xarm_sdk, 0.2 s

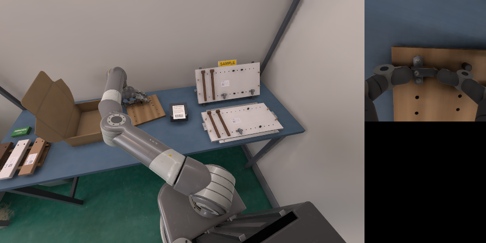R 814 189 26, 21 -6 -98, 2 -100 7, 34, tips 0 -30 158, 30 112 166, 0 27 159, -30 113 166. Base. Head -23 53. Camera 9 128 746, 56 -24 -79, -39 -92 0
arm.set_servo_cartesian([813.7, 189.1, 26.1, 175.9, -12.0, 2.1])
arm.set_gripper_position(191)
arm.move_thumb(0.0, -30.4, 157.9)
arm.move_index(30.3, 112.2, 166.4)
arm.move_middle(0.0, 27.1, 159.2)
arm.move_ring(-30.3, 112.9, 166.0)
base.move(0.0, 0.0, 0.0)
head.move(-22.8, 52.6)

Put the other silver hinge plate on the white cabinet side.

arm.set_servo_cartesian([813.6, 189.0, 25.2, 176.0, -11.9, 2.1])
arm.set_gripper_position(109)
arm.move_thumb(0.0, -13.9, 149.9)
arm.move_index(30.3, 104.2, 171.4)
arm.move_middle(0.0, 2.1, 146.7)
arm.move_ring(-30.3, 105.0, 170.9)
head.move(-22.7, 52.6)
